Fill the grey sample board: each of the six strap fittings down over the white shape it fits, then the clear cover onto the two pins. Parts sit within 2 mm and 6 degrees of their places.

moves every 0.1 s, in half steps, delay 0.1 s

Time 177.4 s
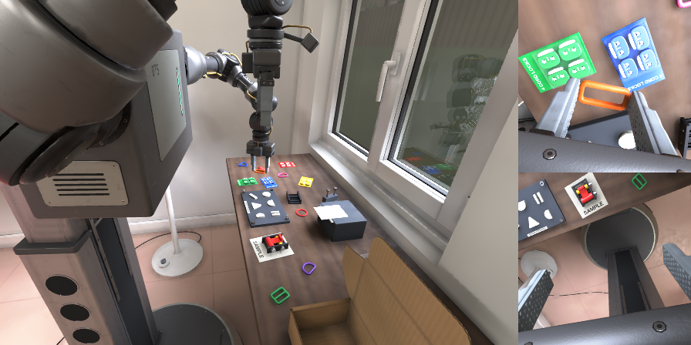C527 R502535383500600500507500400110e515452322 L500623490501600500594500465049e463520525

L476518382500552500500
L477530398498548501500
L485534427498534501500
L489528453498524501500
L496516478
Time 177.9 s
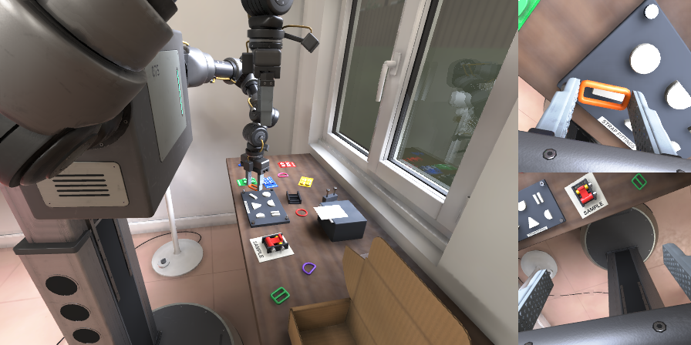C527 R502535383500600500507500400110e515452322 L495628464500600500572500431049e485526516

L498506492
L499500498500500500500
hold
hold
L501510502
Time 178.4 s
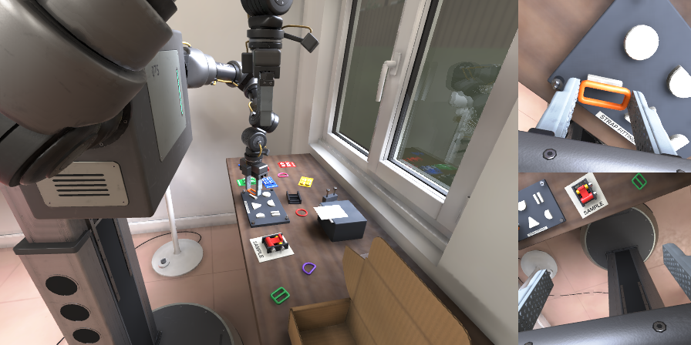C527 R502535383500600500507500400110e515452322 L495630462500600500569500427049e487528514

L501520504
L499524502
L501520502
L500514500
L500510500
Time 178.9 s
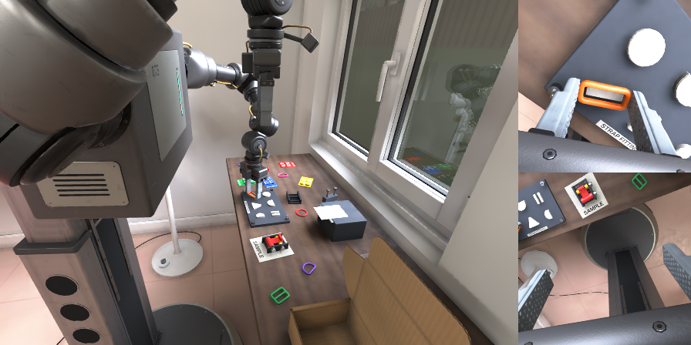C527 R502535383500600500507500400110e515452322 L495634462500600500569500427049e487530514

hold
L500504500500500500510
L500502500500500500506
hold
hold
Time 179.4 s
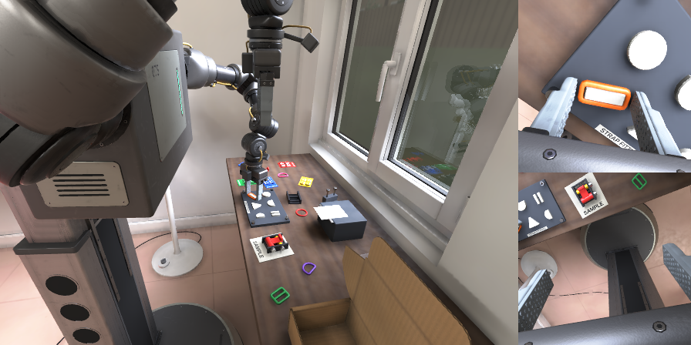C527 R502535383500600500507500400110e515452322 L495635462500600500569500427059e487531514

hold
hold
hold
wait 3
L499484498e506482500
L500466500e505470503
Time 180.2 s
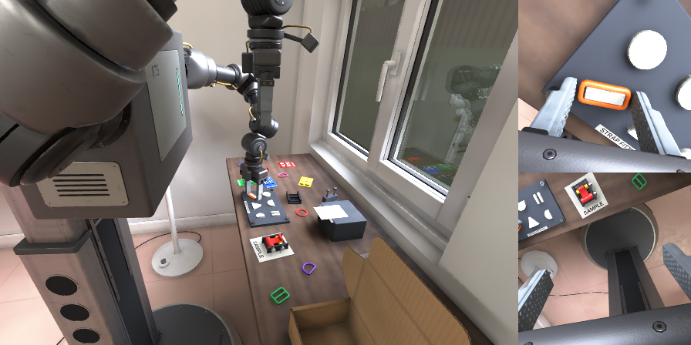C527 R502535383500600500507500400110e515452322 L495635462500600500569500427055e487531514

L507444508500504500500e495458510
L515438523500508500497
L532450547500516500500
L547474568500524500500
L563494594501530502500
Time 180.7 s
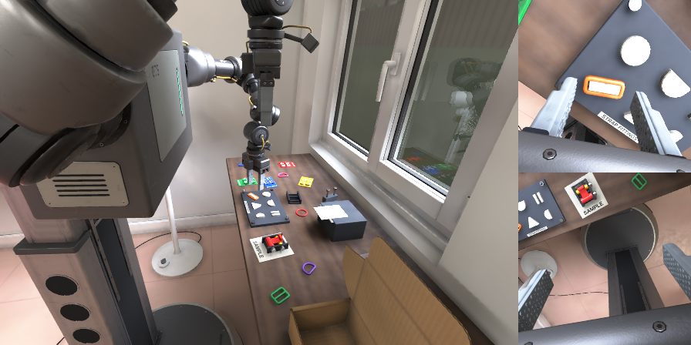C527 R502535383500600500507500400110e515452322 L497624466500600499565499424052e483523517

L575500607500534500500
L582500620502536499500e473480514
L583500622502536499500
L582498620502536499500
Re500500500 L581500614500536500500e509504495
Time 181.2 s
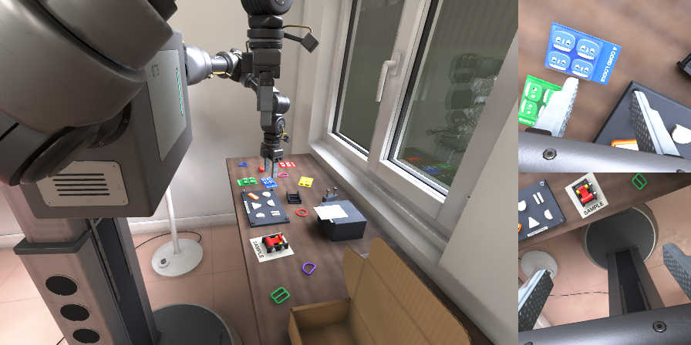C527 R502534383500600500507500400110e515452322 L514623491500600500543500410052e475518521

L574502604499534498500
L560508587501530498500
L543514563502524499500
L526516540502516499500
L514512519
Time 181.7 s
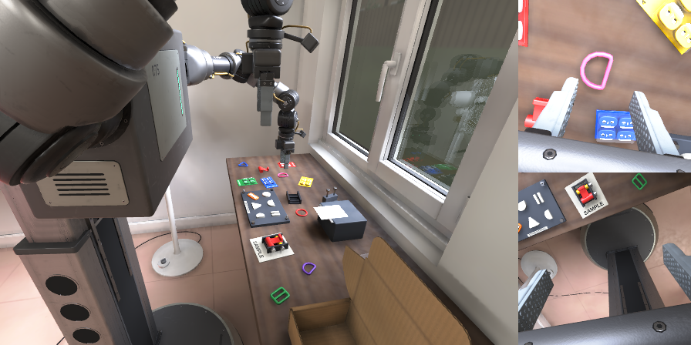C527 R502535383500600500507500400110e515452322 L529625514500600499519500402052e479519519

hold
L500502500
hold
hold
hold
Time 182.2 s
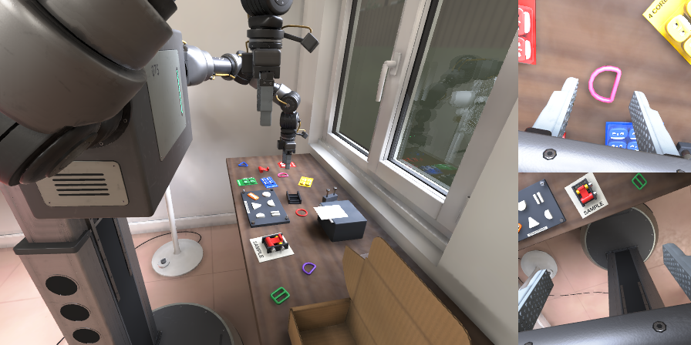C527 R502535383500600500507500400110e515452322 L531626516500600500515500401052e481520518

hold
L499498498
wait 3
L491516498
L485532498
L480544497500498500500
L487542499
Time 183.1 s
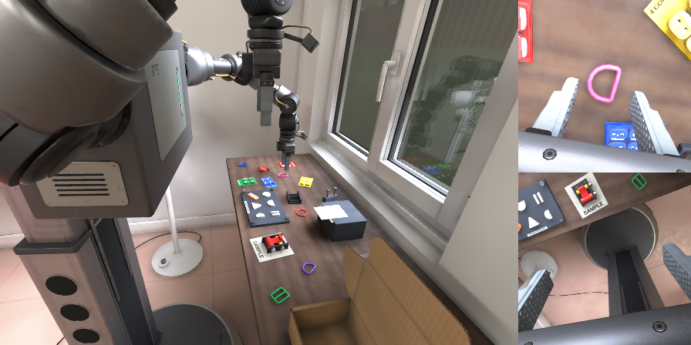C527 R502535383500600500507500400110e515452322 L530629516500600500516500401052e481522518

L493538498
L498532499
L501522498
L500512500
L500506500
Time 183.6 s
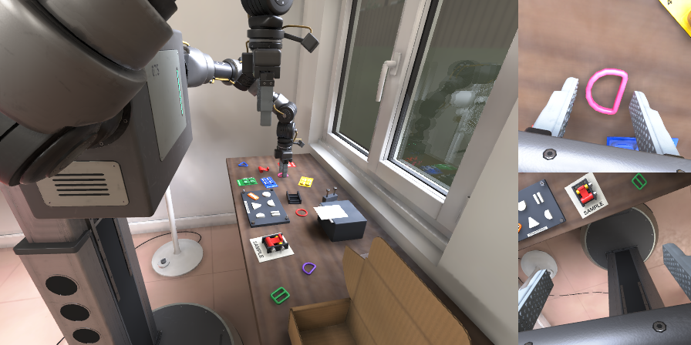C527 R502535383500600500507500400110e515452322 L528637516500600500516500401052e482526517

hold
hold
hold
L499498498500500500460
L500498500500500500460
L500498500500500500460
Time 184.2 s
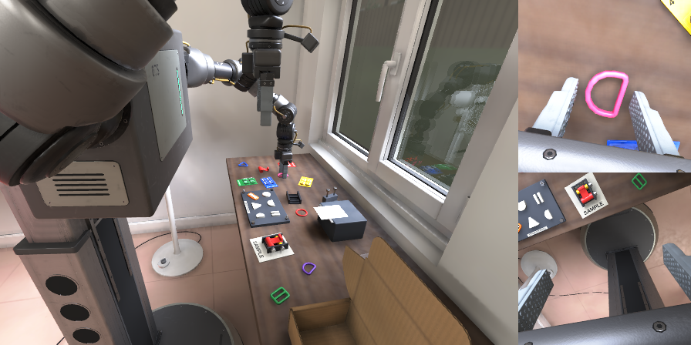C527 R502535383500600500507500400110e515452322 L528638516500600500516500401047e482527517

L500500500500500500461
hold
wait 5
L500486500
L499470498
L498444492500494500500
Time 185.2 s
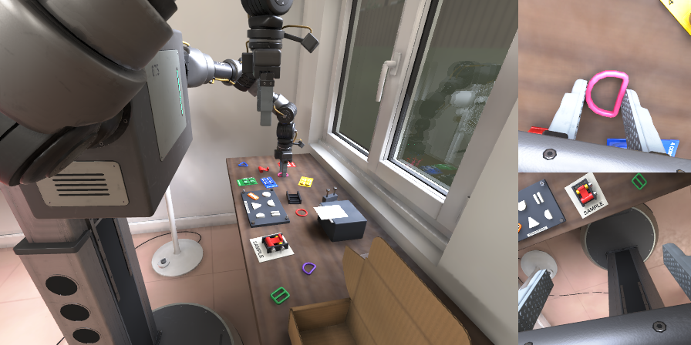C527 R502535383500600500507500400110e515452322 L528637516500600500516500401036e482527517

L494430481500484500500
L490432459500466500500
L482450439501450502500
L476474411501432502500e498494501
L473490391501422502500e509500495
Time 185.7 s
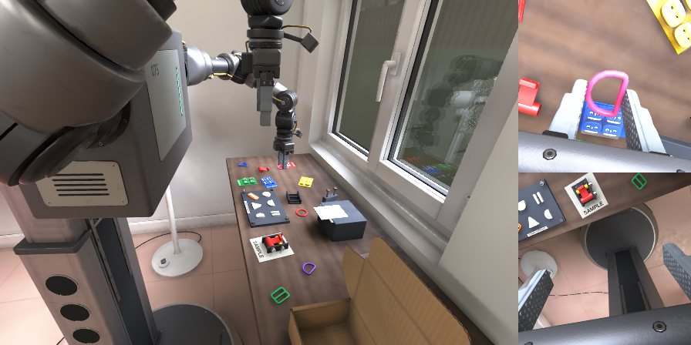C527 R502535383500600500507500400110e515452322 L526623507500600500539500408036e477520520

L469500378498416501500e520506490
L466502375498416501500
L465498371498414501500
L465500371500416500500
L465504373500414500500
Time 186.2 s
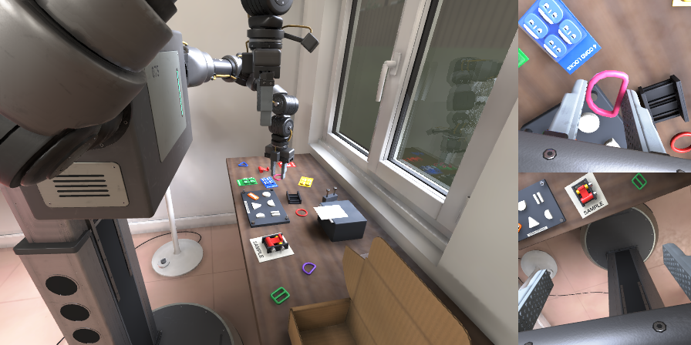C527 R502535383500600500508500400110e515452322 L519623479500600500588500452036e482522518

L469508378498416501500
L473518393498422501500e567530443
L476530411499430502500e561530445
L482532437501446502500e544530458
L488526460500464500500e525526472
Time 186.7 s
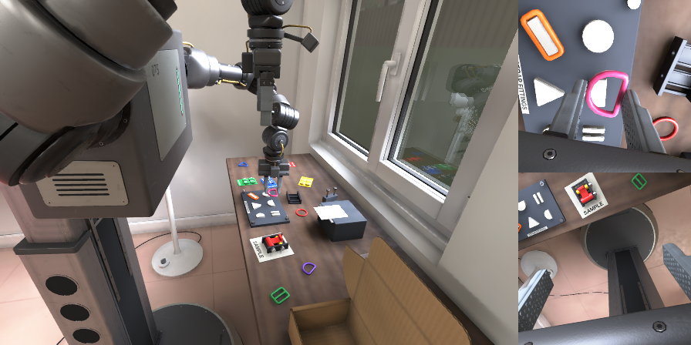C527 R502535383500600500507500400110e515451322 L513627453500600500599500512036e497529506

L494514481
hold
L500500500500498500500
hold
hold
